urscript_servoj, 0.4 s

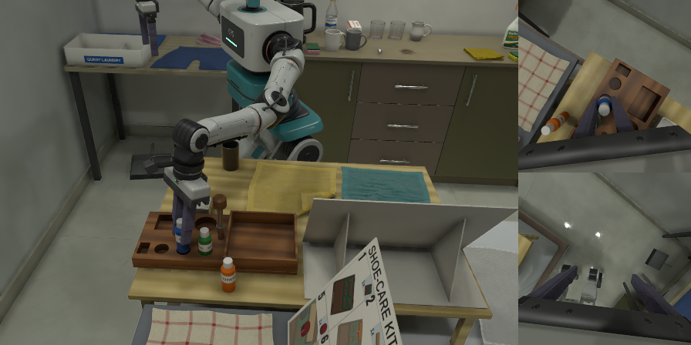R joints 131 46 -104 108 -59 97 -120, 390 -204 257, 0 0 -100, 0 -100 0, 128. L joints 74 55 -42 36 -122 92 -15, 539 642 85, 17 4 -98, 20 -98 0, 31. Torso joints 260. Base. Camera 718 1435 809, -36 -75 -56, -91 42 2
servoj([2.2849, 0.8073, -1.8233, 1.8786, -1.0258, 1.6896, -2.0990]) # right
rq_move(0) # right
servoj([1.2991, 0.9534, -0.7271, 0.6284, -2.1333, 1.6144, -0.2535]) # left
rq_move(194) # left
set_torso([0.260])
set_base([0.000, 0.000, 0.0000])

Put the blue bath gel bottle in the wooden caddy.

servoj([1.2608, 0.9542, -0.7236, 0.6318, -2.1189, 1.5832, -0.2506]) # left
rq_move(200) # left
set_base([0.000, 0.000, 0.0001])
